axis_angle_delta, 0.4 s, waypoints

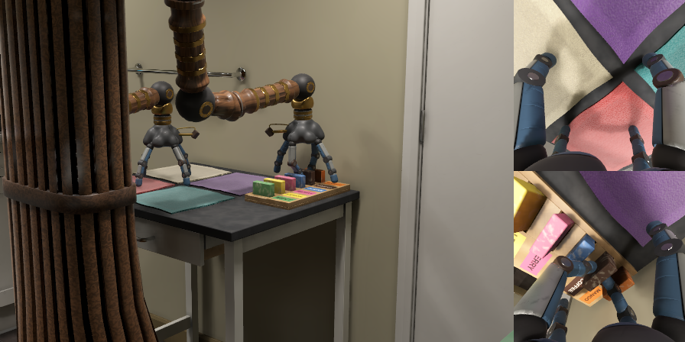R 654 -172 874, 6 0 -100, 100 -2 6, 17, tips 0 -20 177, 116 0 177, 0 16 176, -116 0 177. L 428 253 843, 0 0 -100, 0 -100 0, 195, tips 0 110 179, 110 0 179, 0 -110 179, -110 0 179. Base. Camera -1085 -1469 1327, 74 64 -20, 65 -76 0

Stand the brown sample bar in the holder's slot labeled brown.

right position: -0.1 0.0 -0.3; rotation: -0.05 1.00 -0.03 0.5; gripper: 2.1; thumb: 0.0 -0.3 0.0; middle: 0.0 0.3 0.0; ring: 0.0 0.0 0.0
left position: 0.0 0.0 0.0
base: 0.0 0.0 0.0
